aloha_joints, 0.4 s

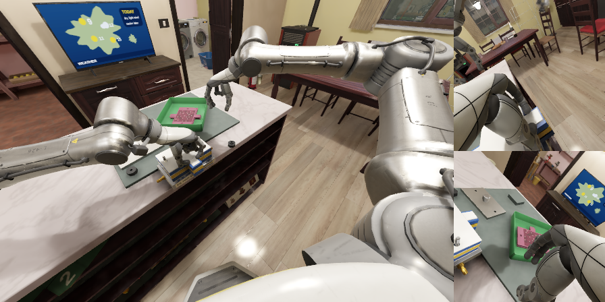R joints 87 70 -73 115 88 -54 24, 652 -171 162, 0 0 -100, 72 70 0, 47, tips 14 20 134, 26 83 135, 6 82 135, -11 44 72. L joints 70 51 -62 134 75 -54 30, 475 -25 85, -11 -13 -99, -32 94 -9, 10, tips 17 -33 122, 18 -69 124, 7 -49 68, -11 -47 60. Torso joints 626. Base. Head -19 46. Camera 132 -27 466, 66 -22 -72, -32 -95 0
[1.223, 0.888, -1.084, 2.336, 1.310, -0.950, 0.520, 0.09, 0.017, -0.033, 0.122, 0.018, -0.069, 0.124, 0.007, -0.049, 0.068, -0.011, -0.047, 0.060, 1.511, 1.222, -1.271, 2.004, 1.533, -0.941, 0.416, 0.45, 0.014, 0.020, 0.134, 0.026, 0.083, 0.135, 0.006, 0.082, 0.135, -0.011, 0.044, 0.072, 0.626, 0.000, 0.000, 0.000, -0.325, 0.798]

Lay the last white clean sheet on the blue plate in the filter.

[1.224, 0.887, -1.084, 2.337, 1.311, -0.950, 0.513, 0.12, 0.017, -0.031, 0.122, 0.018, -0.071, 0.124, 0.007, -0.049, 0.068, -0.012, -0.047, 0.061, 1.549, 1.090, -1.284, 1.988, 1.451, -0.968, 0.542, 0.26, 0.014, 0.029, 0.133, 0.025, 0.076, 0.135, 0.006, 0.076, 0.134, -0.011, 0.043, 0.071, 0.625, 0.000, 0.000, 0.000, -0.324, 0.798]
